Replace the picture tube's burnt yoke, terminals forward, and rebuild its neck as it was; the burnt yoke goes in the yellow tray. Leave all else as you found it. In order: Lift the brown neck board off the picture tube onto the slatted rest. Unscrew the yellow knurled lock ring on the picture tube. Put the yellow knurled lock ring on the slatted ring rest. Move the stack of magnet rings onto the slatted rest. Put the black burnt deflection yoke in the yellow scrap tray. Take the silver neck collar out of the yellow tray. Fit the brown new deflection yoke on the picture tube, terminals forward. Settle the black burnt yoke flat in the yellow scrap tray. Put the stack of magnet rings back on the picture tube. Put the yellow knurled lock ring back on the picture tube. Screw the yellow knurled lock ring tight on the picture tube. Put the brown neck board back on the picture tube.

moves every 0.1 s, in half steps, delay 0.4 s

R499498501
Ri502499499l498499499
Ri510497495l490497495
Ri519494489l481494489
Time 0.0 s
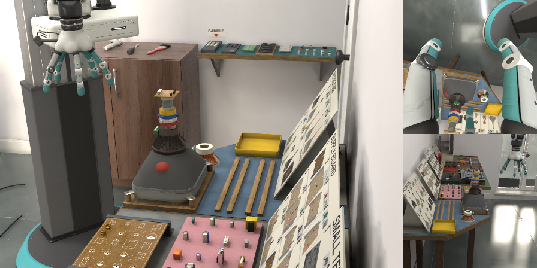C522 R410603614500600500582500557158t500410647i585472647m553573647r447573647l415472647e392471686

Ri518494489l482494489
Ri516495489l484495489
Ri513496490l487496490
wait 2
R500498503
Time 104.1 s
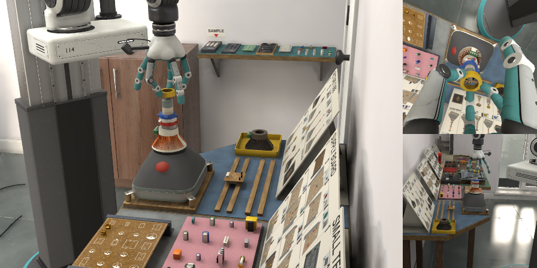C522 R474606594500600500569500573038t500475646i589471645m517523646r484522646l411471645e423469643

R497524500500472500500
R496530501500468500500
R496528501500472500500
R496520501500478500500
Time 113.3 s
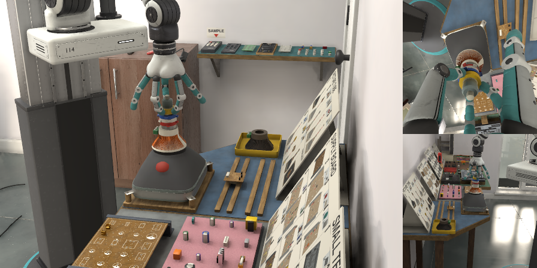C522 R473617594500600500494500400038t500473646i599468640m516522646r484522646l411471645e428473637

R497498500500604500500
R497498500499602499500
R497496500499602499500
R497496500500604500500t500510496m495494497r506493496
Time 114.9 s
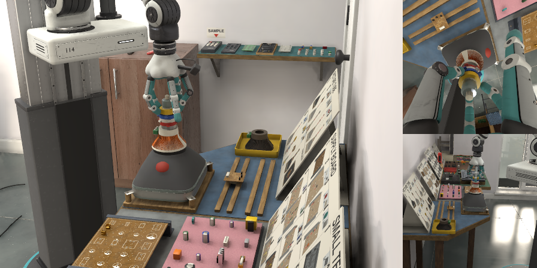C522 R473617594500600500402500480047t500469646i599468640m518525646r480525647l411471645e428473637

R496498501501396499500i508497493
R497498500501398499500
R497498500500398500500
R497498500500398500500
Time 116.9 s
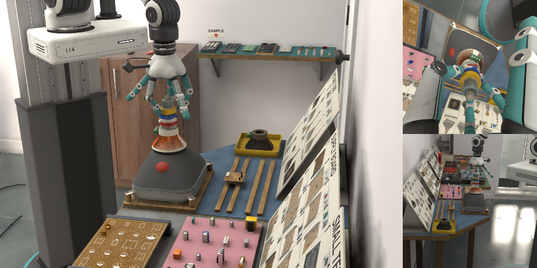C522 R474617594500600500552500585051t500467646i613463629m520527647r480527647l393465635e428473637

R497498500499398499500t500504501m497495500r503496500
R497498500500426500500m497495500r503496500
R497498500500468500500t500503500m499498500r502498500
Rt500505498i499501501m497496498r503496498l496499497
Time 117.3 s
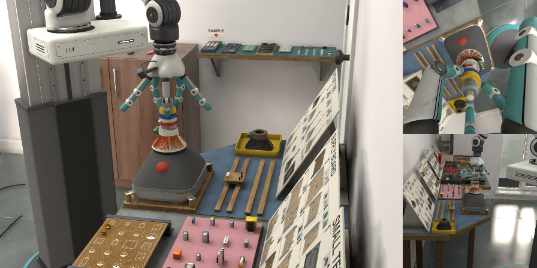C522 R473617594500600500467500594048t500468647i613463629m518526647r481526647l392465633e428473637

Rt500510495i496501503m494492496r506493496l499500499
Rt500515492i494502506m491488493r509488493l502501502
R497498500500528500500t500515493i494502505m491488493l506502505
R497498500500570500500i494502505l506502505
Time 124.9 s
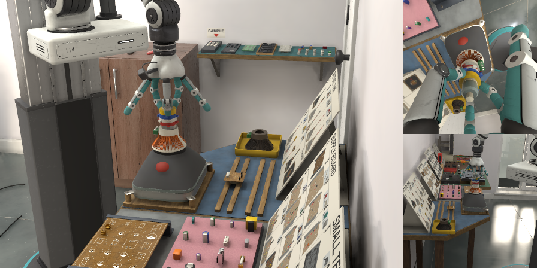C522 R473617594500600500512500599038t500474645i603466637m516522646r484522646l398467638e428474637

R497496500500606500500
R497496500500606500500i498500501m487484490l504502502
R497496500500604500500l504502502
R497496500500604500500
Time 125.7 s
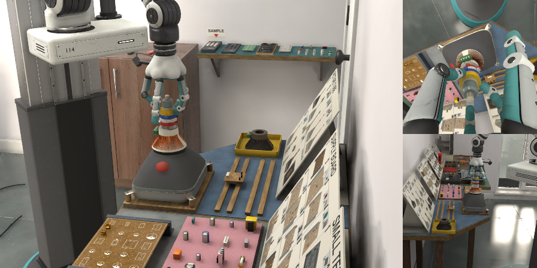C522 R473618594499600500597501474037t500474645i597468641m516521646r484522646l409471644e429474637

R497496500500606500500
R497496500500606500500i497501502r510484491
R499496499500604500500t500520489i496501502
R499496499499604499500t500517491m487488492r509486492
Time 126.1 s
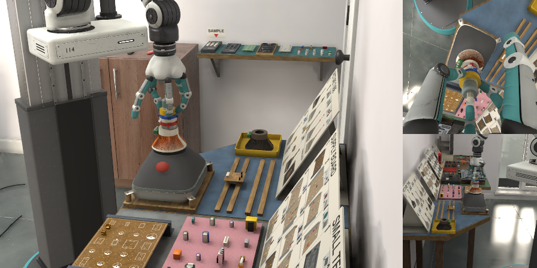C522 R473618594500600500557500418037t500474645i595469643m517521646r485522646l411471645e428474637

R499496499499606499500t500507496i499500500m494495497r503494497
R494496500500604500500t500499500i503499498m498503500r497498500
R493496501500570500500i503499498m499504501r497499500
R494498503500528500500m499505501r497499500
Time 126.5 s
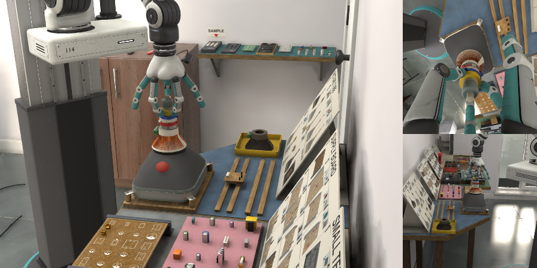C522 R474618594500600500481500402037t500474645i591471645m519518646r487524646l411471645e429474637

Rt500500499m499503500r497499500
Rt500498500i502500499m500505500r496500500l498499499
Rt500494500i506498497m503508500r493504500l493498497
Rt500490500i513496492m505509500r493507500l488496493
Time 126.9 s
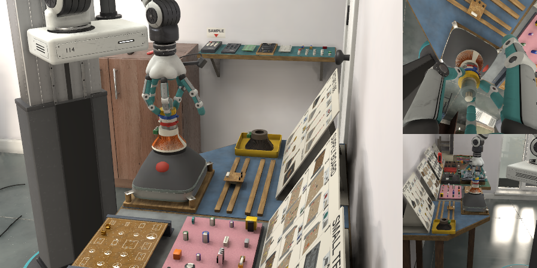C522 R474617594500600500435500424041t500471646i593470643m519520646r486525646l411471645e428474637

Rt500492501i515495490l487496492
Ri512496491r497504501l487496491
Rt500498501i508497493l490496493
R496490501500494500500t500496500i505498496m502504500r497504500l492497494
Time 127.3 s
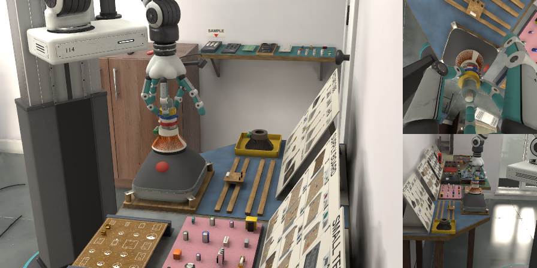C522 R474617594500600500435500424052t500466646i598468640m521528646r480528646l405469642e429474637

R496478501500488500500t500494500m503505500r496505500l494498495
R496462498500478500500i502499498l496499496
R496446498500470500500i501500499
R499442499500466500500
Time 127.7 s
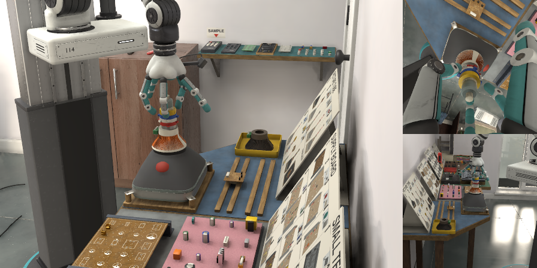C522 R474617594500600500436500423063t500460647i610464631m523532646r477532647l392465633e428473637

R503444500500464500500
R517458501500464500500
R532472503500464500500
R545486504500464500500
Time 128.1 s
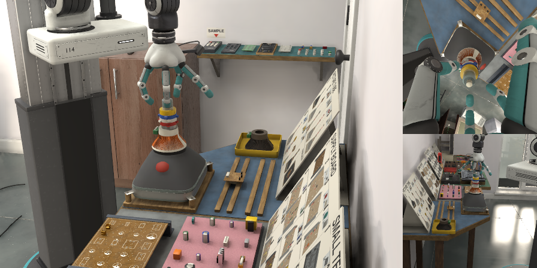C522 R473606594500600500454500411073t500455647i612463629m526536646r474536647l388464629e423469642

R555496506500464500500
R558498506501464499500
R556498508501464499500
R556498508500464500500
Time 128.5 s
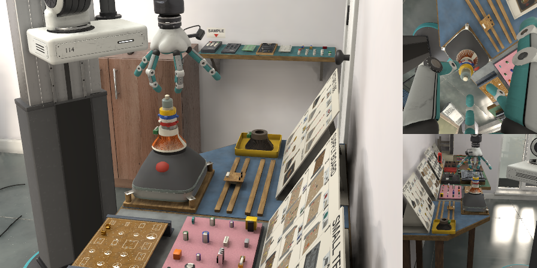C522 R480600594500600500481500402073t500455647i613463629m526536646r474536647l388464629e423469644

R556498508500464500500
R555502506500464500500
R552508506500466497500
R545514507500466497500
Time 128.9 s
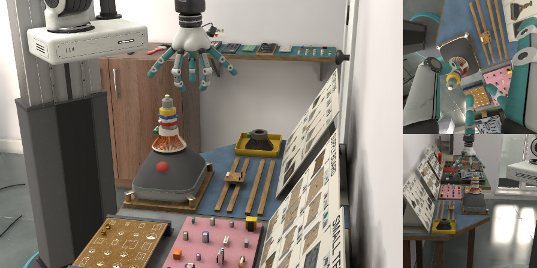C522 R494600596500600500509500400073t500455647i613463629m526536646r474536647l388464629e431472642

R538518506500464500500
R534526504500464500500
R528532504500464497500
R523540504500464497500
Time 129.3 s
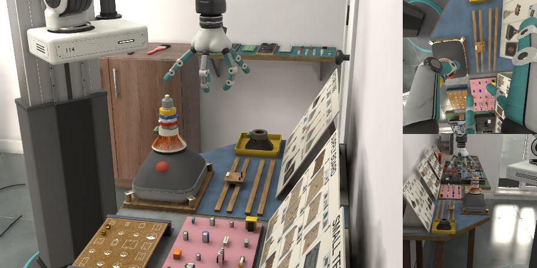C522 R506602597500600500535500407073t500455647i613463629m526536646r474536647l388464629e438477641

R517546503499464499500
R514552503499464499500
R508554503500464500500
R506556503500466500500
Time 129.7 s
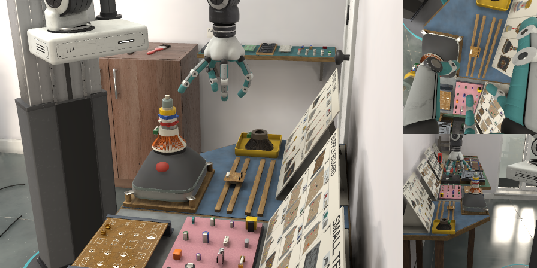C522 R513610598500600500560500420073t500455647i613463629m526536646r474536647l388464629e445482638

R507556502499466499500
R508558503499464499500
R507560504501464499500
R506570503501464499500
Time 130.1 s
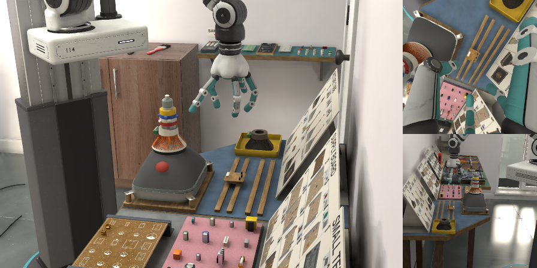C522 R516622598500600500580500440073t500455647i613463629m526536646r474536647l388464629e452489636

R507584502499466499500
R506588503499474499500
R501584501500484500500
R500562500500492500500
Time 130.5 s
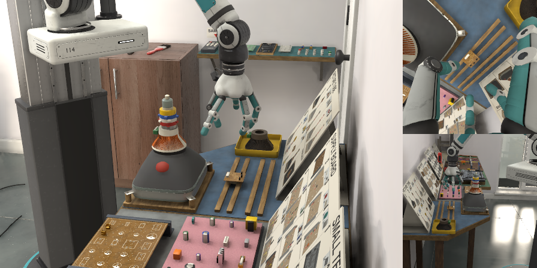C522 R519639599500600501595500468073t500455647i613463629m526536646r474536647l388464629e458498632

R497538500
R496516501
R496504501
hold
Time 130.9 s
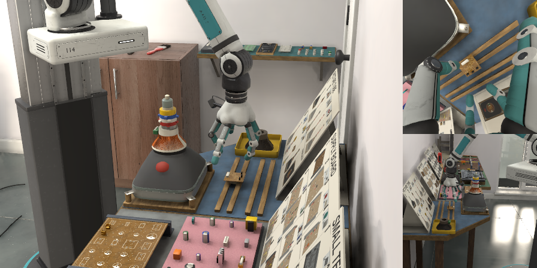C522 R520656599499600500598501478073t500455647i613463629m526536646r474536647l388464629e465511629

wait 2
R499508499
R499522499
R499538499
R497550500
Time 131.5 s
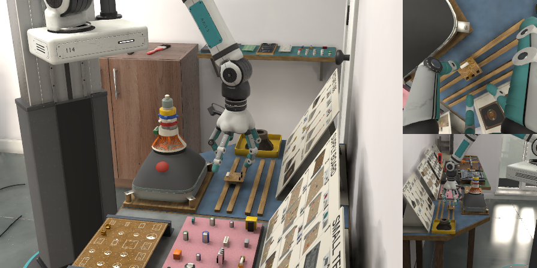C522 R520657599500600500598500478073t500455647i613463629m526536646r474536647l388464629e466513629

R497542500
R497526500t500502500m499499500r501499500
R497512500t500505500m497496500r503496500
Rt500508500m495494500r505493500
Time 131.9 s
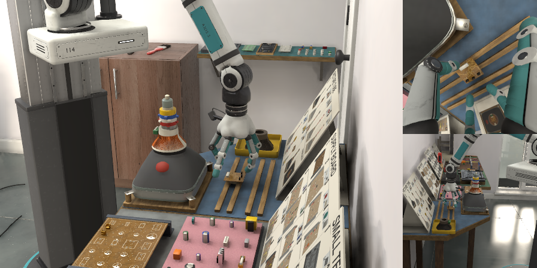C522 R520664599500600500598501478073t500455647i613463629m526536646r474536647l388464629e468520627

R499500501t500510500m494492500r506491500
Rt500510500m494491500r506491500
Rt500505498i499500501m498497499r502497499
Rt500505497i496501503l501500501
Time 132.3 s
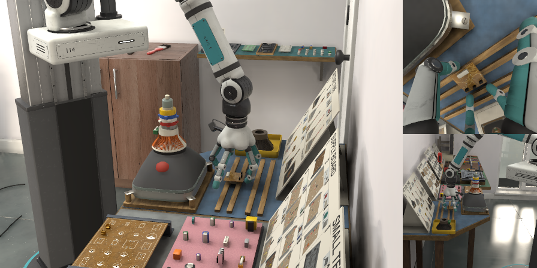C522 R520670599500600500598500478068t500458647i613463629m525534646r475534647l388464629e469523627

Ri495502505r501498498l502500502
Rt500507498i495502505m498496499r503495498
Ri496501503l503501503
Ri499500501m498495499l504501503
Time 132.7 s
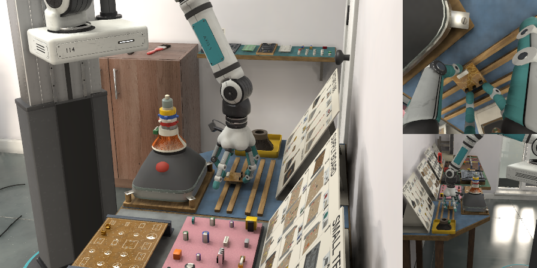C522 R520670599500600500598500478056t500464647i613463629m521529647r479529647l388464629e469523627

R496498501l504502504
R496488501i499500501l504502503
R496474501i500500499m498496499
R494448500t500506498m498496499r502496499l503501502
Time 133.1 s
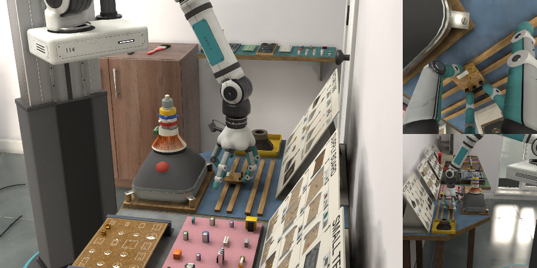C522 R520670599500600500598500478055t500465646i607465635m521529646r479529646l390464631e469523627

R490424498t500507498i501500499m497496499r503495499l502500502
R479410498i496501503m497495499l502500502
R470404498500500500500t500508498i496501503m496494498r504494498l503501503
R462402497t500509497i494502505m496493497r505493497l504501503
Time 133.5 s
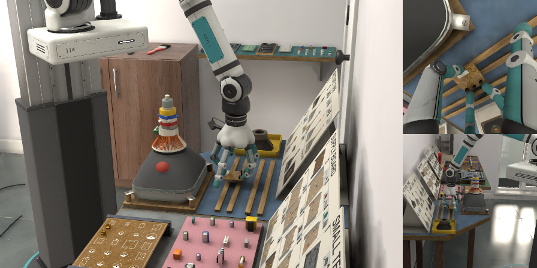C522 R519664599500600500598500478052t500466646i606465634m520528646r480528646l395466635e468518628

R455406496t500510497i495502504m495492497r505492497
R452408495t500511496i495502503m494491497r506491497l501501501
R452408495t500512495i497501502m494490496r506490496l501501501
R452408495t500513495i498501501m493490496r507489496l502501501
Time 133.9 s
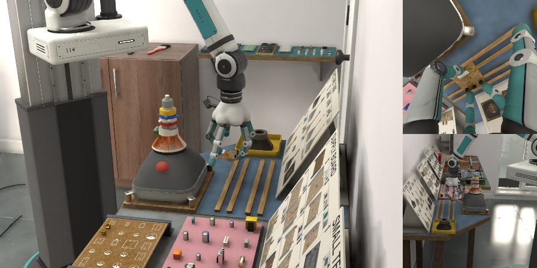C522 R515646598500600500598500478052t500467646i604466636m520528646r480528646l397466637e459500631

R451408494t500514494i497501502m493489495r507488495l501500501
R451408494t500515494i496501502m492488495r508488495l501500501
R452410495i496501502m492487494r508487494l502501501
R449410495500498500500t500516493i496501502r509487494l499500499
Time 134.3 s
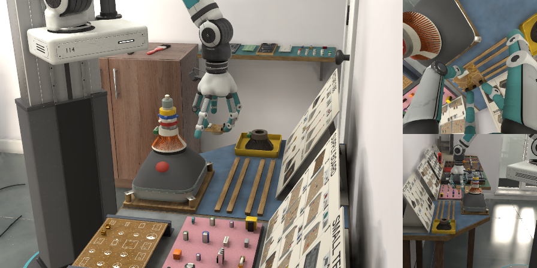C522 R505626597500600500598499478051t500468646i599468640m520528647r481528647l399467639e446485635

R446414495t500517493m491486494r509486494
R437436494t500518492i497501502m491485493r510485493l502500501
R427462492t500519492i497501502m490485493l505501503
R431494493
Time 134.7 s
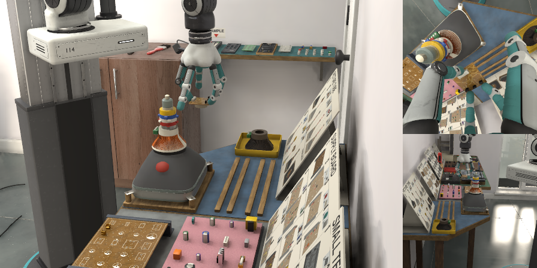C522 R494606596501600500598499478051t500468646i595469642m519528647r481528647l401468641e431473642

R445516494i497501501l504502503
R468524495
R486522500
R494514500r510484492l500500499
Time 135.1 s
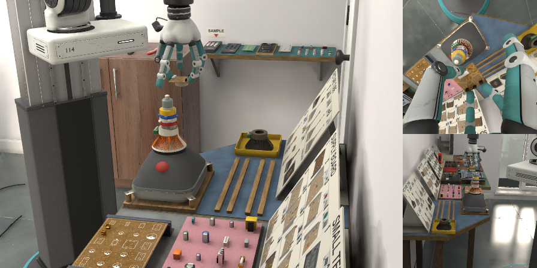C522 R480594595501600500598499479050t500469646i592470644m519529647r481528647l403468641e419467647

R496504501
hold
Rl503501501
R497498500l506501503
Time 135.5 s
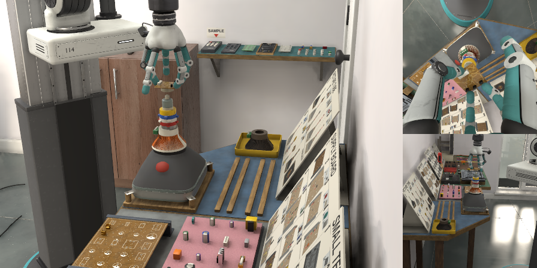C522 R474600594501600500598499479050t500469646i589471645m519529647r481528647l406470643e420467645

hold
hold
R496506501
R496512501
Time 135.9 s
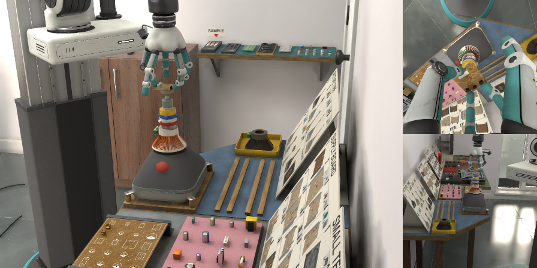C522 R474600594500600500598500479050t500469646i590471645m519529647r481528647l408470643e420467645

R496514501
R496516501500500500500
R496516501
R497512500
